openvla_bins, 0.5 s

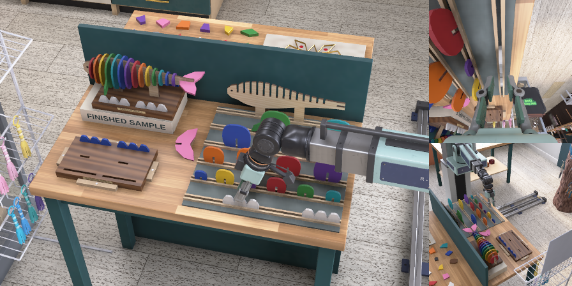R 72 129 1745, -27 63 73, -25 68 -69, 26. Base. Camera 1384, -4 -71 -70

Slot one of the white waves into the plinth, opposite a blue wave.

129 137 136 128 128 128 69 128 128 128
